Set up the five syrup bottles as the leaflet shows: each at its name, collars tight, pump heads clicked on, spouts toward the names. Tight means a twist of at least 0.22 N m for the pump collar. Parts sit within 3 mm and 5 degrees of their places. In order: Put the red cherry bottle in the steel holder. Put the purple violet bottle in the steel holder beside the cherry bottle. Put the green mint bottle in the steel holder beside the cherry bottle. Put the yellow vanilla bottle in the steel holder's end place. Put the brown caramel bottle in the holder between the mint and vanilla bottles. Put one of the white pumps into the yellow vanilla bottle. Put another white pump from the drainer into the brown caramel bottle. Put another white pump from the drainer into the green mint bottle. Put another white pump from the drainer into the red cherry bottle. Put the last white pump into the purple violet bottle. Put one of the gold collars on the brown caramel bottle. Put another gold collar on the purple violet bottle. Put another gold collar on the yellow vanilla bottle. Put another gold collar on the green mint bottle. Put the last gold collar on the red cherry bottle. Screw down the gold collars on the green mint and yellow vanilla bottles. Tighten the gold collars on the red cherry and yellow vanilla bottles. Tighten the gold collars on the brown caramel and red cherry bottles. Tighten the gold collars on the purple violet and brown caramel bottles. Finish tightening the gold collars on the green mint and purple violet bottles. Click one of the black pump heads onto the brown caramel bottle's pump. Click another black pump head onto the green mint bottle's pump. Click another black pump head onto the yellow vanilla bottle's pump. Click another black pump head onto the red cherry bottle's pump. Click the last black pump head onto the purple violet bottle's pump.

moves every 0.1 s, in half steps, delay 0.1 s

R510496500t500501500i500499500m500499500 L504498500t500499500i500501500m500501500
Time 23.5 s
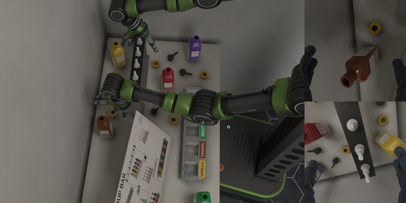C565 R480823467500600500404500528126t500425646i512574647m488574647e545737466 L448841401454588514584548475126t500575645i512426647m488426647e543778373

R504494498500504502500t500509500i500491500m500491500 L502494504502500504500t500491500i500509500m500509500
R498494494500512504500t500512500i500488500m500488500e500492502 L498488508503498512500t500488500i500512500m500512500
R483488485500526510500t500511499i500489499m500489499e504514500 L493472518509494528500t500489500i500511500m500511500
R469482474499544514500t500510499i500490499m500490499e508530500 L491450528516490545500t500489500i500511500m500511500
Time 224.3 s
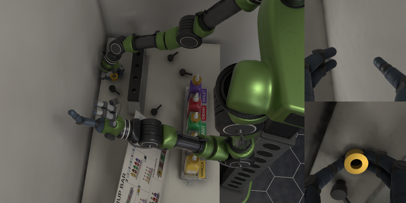C565 R446881461505600503588494548030t500476645i512523646m488524646e533782454 L451713343453412501412547503063t500541646i512460647m488460646e570794339

R504454496t500515495
R506424492m500488496
R511396484500498498500t500516495m500487496
R515378475502496496500t500518494i500484495m500486496
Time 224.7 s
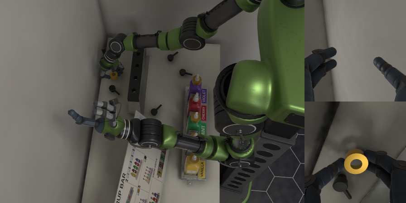C565 R446873460505600503588495548030t500476645i512522646m488524646e540786453 L451713343453412501412547503063t500541646i512460647m488460646e570794339

R520370463502492494500t500520493i500483494m500484495
R522368453504486492500
R526372447504482492500
R533376439504478490500
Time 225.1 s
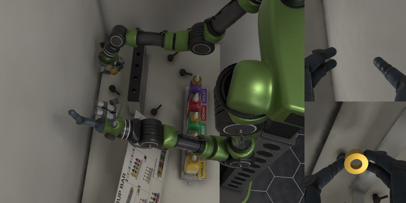C565 R449852454507600505585491553029t500476645i512522646m488523646e546789450 L452713343453412501412547503063t500541646i512460647m488460646e570794339

R547386436504476492500
R565398429504472492500
R585416426504468492500
R599434424504464492500
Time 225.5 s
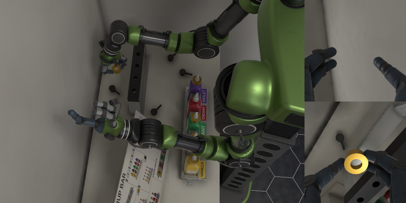C565 R457833444510599509576487564029t500476645i512522646m488523646e551791446 L451713343453412501412547503063t500541646i512460647m488460646e570794339

R611456427502460494500
R619476429502456496500
R627490433500454498500
R629500436498450500500
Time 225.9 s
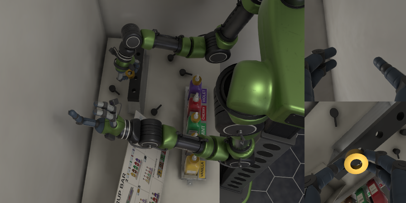C565 R475826432509599514559484579029t500476645i512522646m488523646e565795444 L452713343453412501412547503063t500541646i512460647m488460646e570794339

R631504440494448500500
R633502440492446500500
R633496444492442500500
R634490446492440500500
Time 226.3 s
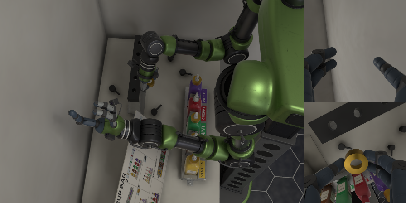C565 R497826421504599513534486593029t500476645i512522646m488523646e583796445 L452713343453412501412547503063t500541646i512460647m488460646e570794339

R632480452490438500500
R632470458490438500500
R630458464488440499500
R627448470488444501500
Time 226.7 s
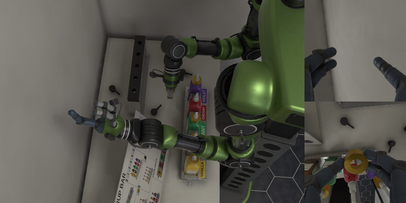C565 R518822413499600509499491600029t500476645i512522646m488523646e597795450 L451713343453412501412547503063t500541646i512460647m488460646e570794339

R615454477490450502500
R599472482492456500500
R573496487498464498500
R544516492502474496500
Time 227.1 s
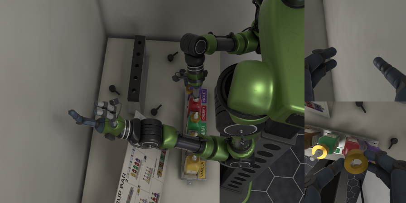C565 R537815410496600504471495596029t500476645i512522646m488523646e607792457 L452713343453412501412547503063t500541646i512460647m488460646e570794339

R522520495502484494500
R508516498
hold
hold
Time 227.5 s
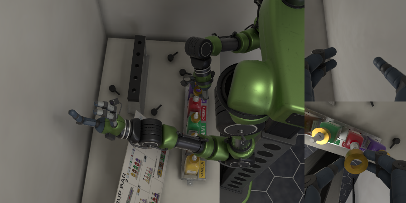C565 R541818409498600505462495593029t500476645i512522646m488523646e608792458 L452713343453412501412547503063t500541646i512460647m488460646e570794339

hold
R500512500504500502500
R500526500506500502500
R500544500
